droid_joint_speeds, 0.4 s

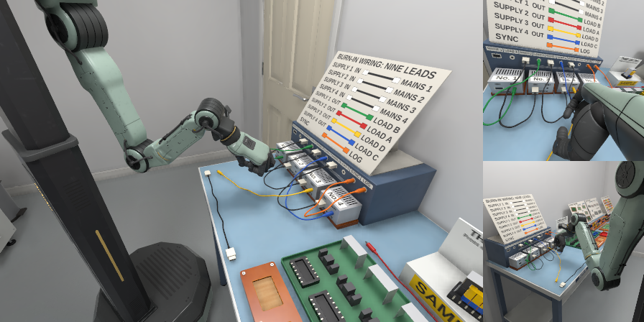R joints 72 8 120 17 -96 9, 324 -429 101, 25 20 -95, 39 -91 -8, 9, tips 22 36 128, 24 77 130, 8 52 90, -13 48 80. Torso joints 671. Base. Camera -209 -826 547, 64 55 -53, 63 -77 -4

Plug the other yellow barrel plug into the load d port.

[0.12, -0.17, 0.06, 0.46, -0.12, -0.66, 0.92, 0.000, 0.000, 0.000, 0.000, 0.000, 0.000, 0.000, 0.000, 0.000, 0.000, 0.000, 0.000, 0.000, 0.000, 0.000, 0.000]
